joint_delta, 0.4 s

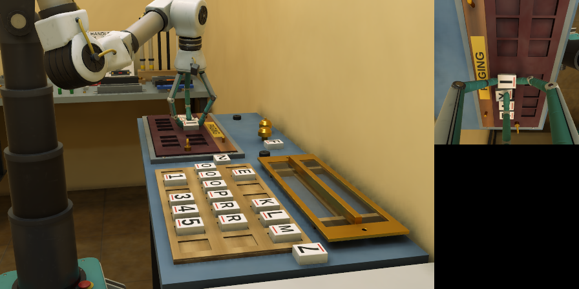R joints 9 11 -40 111 20 -103 -95, 411 -27 36, 2 14 -99, -77 63 7, 39, tips 0 -28 199, 25 15 200, -17 10 197. Torso joints 525. Base. Camera 26 -1263 360, 34 90 -29, 94 -35 0

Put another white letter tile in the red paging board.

R502498498500499496503485t500506499i494492498m500500500 B500500500
